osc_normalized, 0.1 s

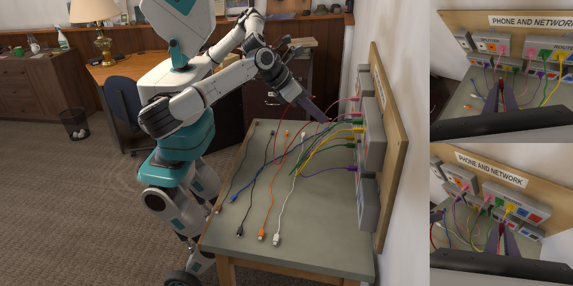R 573 -196 317, 63 24 -74, 36 -93 0, 14. L 517 -4 304, 63 23 -74, 36 -93 0, 14. Base. Camera 568 -1073 769, -30 80 -52, 95 29 -11

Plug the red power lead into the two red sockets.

[0.000, 0.000, 0.000, 0.000, 0.000, 0.000, 1.00, 0.000, 0.000, 0.000, 0.000, 0.000, 0.000, 1.00, 0.000, 0.000, -0.049]
